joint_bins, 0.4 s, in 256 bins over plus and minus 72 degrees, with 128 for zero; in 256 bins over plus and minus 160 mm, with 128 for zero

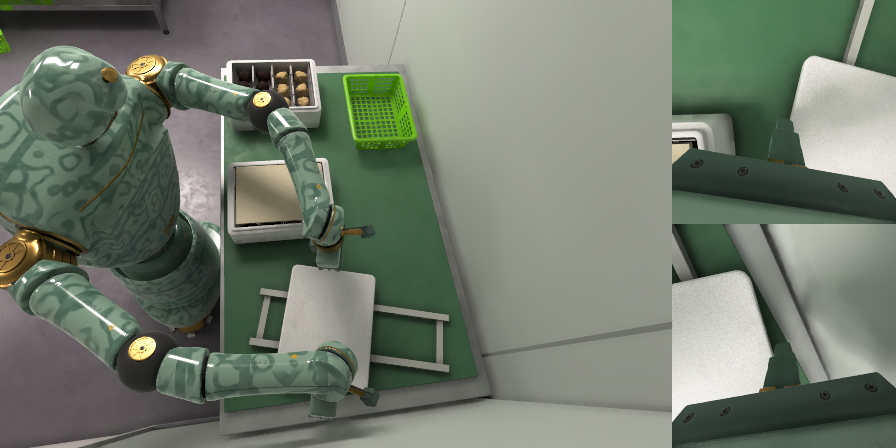R joints 117 22 -111 43 -116 109 -26, 693 -314 81, 3 -19 -98, 14 -97 19, 0. L joints 116 -2 -99 54 124 -100 95, 648 -16 85, 22 2 -98, 14 -99 1, 0. Torso joints 204. Base. Camera 647 -308 921, -3 42 -91, 96 25 9

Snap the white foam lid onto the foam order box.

124 129 129 130 128 123 132 0 124 128 127 129 123 132 128 0 128 128 128 128
